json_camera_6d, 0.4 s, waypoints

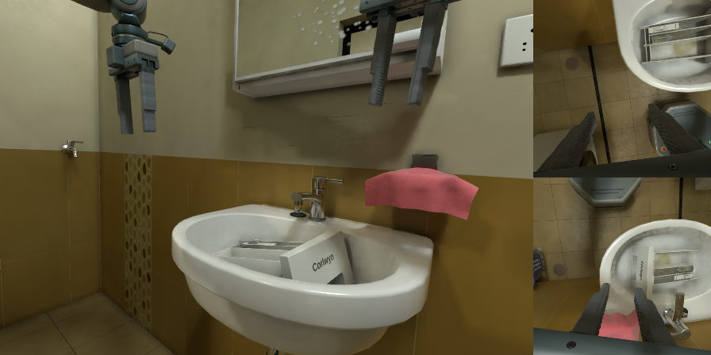R 183 -115 352, -10 98 19, -66 -20 73, 42. L -288 -111 551, 2 99 12, 81 6 -59, 88. Camera 299, 4 -100 -9
{"right": {"position": [0.183, -0.115, 0.352], "rotation": [-0.748, 0.052, -0.662, -0.656, -0.204, 0.726], "gripper": 0.042}, "left": {"position": [-0.288, -0.111, 0.551], "rotation": [0.588, -0.108, 0.802, 0.809, 0.057, -0.585], "gripper": 0.088}}

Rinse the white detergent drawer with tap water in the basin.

{"right": {"position": [0.180, -0.098, 0.393], "rotation": [-0.880, 0.041, -0.473, -0.458, -0.338, 0.822], "gripper": 0.042}, "left": {"position": [-0.367, -0.072, 0.533], "rotation": [0.585, -0.160, 0.795, 0.808, 0.028, -0.589], "gripper": 0.088}}
